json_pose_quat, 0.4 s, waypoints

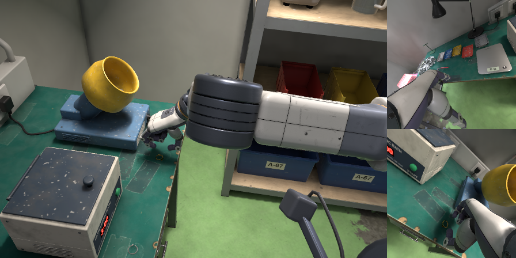R 382 -623 36, 0 0 -100, 87 -50 0, 17, tips 17 24 106, 17 70 108, 7 43 74, -10 40 66, -21 39 59. L 499 -53 260, 0 0 -100, -100 0 0, 96, tips 15 12 123, 21 -106 124, 4 -106 125, -13 -107 122, -28 -104 102. Base. Camera 583 -16 672, -33 -68 -66, -92 38 6
{"right": {"position": [0.382, -0.623, 0.036], "rotation": [0.000, -0.865, -0.502, -0.001], "gripper": 0.017, "thumb": [0.017, 0.024, 0.106], "index": [0.017, 0.070, 0.108], "middle": [0.007, 0.043, 0.074], "ring": [-0.010, 0.040, 0.066], "little": [-0.021, 0.039, 0.059]}, "left": {"position": [0.499, -0.053, 0.260], "rotation": [0.000, 0.707, -0.707, 0.000], "gripper": 0.096, "thumb": [0.015, 0.012, 0.123], "index": [0.021, -0.106, 0.124], "middle": [0.004, -0.106, 0.125], "ring": [-0.013, -0.107, 0.122], "little": [-0.028, -0.104, 0.102]}, "base": [0.000, 0.000, 0.000]}

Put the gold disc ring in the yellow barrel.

{"right": {"position": [0.390, -0.627, -0.005], "rotation": [-0.002, -0.869, -0.495, 0.002], "thumb": [0.017, 0.025, 0.107], "index": [0.017, 0.069, 0.108], "middle": [0.007, 0.044, 0.074]}}
